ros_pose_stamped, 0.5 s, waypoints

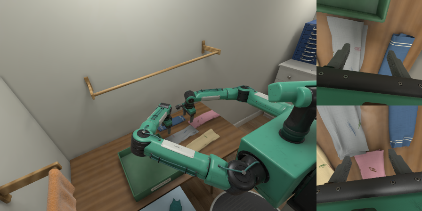R 660 53 891, 12 1 -99, 99 0 12, 78. L 658 253 889, 13 -1 -99, 99 -1 13, 77. Base. Camera -104 595 1730, 74 -30 -60, -46 -88 -13
right_pose: {position: {x: 0.6596, y: 0.0535, z: 0.8913}, orientation: {x: 0.705, y: 0.706, z: 0.047, w: 0.039}}
right_gripper: {position: 0.0778}
left_pose: {position: {x: 0.6583, y: 0.2529, z: 0.8886}, orientation: {x: 0.708, y: 0.704, z: 0.044, w: 0.048}}
left_gripper: {position: 0.0775}
base: {forward: 0.0000, left: 0.0000, turn_left: 0.000}

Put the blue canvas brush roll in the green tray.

right_pose: {position: {x: 0.6701, y: 0.0535, z: 0.8931}, orientation: {x: 0.706, y: 0.707, z: 0.035, w: 0.029}}
right_gripper: {position: 0.0808}
left_pose: {position: {x: 0.6694, y: 0.2512, z: 0.8903}, orientation: {x: 0.709, y: 0.704, z: 0.036, w: 0.036}}
left_gripper: {position: 0.0804}
